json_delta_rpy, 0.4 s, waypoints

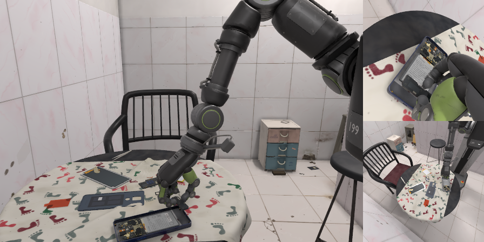R 443 -110 38, -14 -2 -99, 91 40 -14, 6, tips 18 34 98, 22 63 97, 6 50 63, -12 47 57, -26 45 52. Camera 399 429 383, 6 -96 -26, -100 -6 -1

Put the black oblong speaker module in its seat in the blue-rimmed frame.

{"arm": {"position": {"x": -1.8, "y": 2.5, "z": -20.1}, "rotation": {"roll": 0.4, "pitch": 0.5, "yaw": -0.4}, "grip": 0.00, "thumb": {"thumb_x": 1.0, "thumb_y": 3.0, "thumb_z": -2.0}, "index": {"index_x": 0.0, "index_y": -2.0, "index_z": -1.0}, "middle": {"middle_x": 0.0, "middle_y": 0.0, "middle_z": 0.8}, "ring": {"ring_x": 0.0, "ring_y": 0.1, "ring_z": 0.4}, "little": {"little_x": 0.2, "little_y": 0.0, "little_z": 0.5}}}
